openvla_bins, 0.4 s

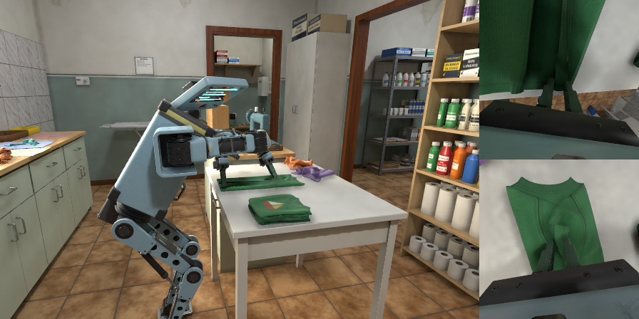R 187 86 1458, 43 89 -14, 14 -22 -97, 20. L -78 119 1333, 9 99 -14, 21 -16 -96, 20. Base. Camera 1291, 1 -97 -25

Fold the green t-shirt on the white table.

122 118 150 154 123 140 46 122 115 155 166 125 136 46 128 128 128
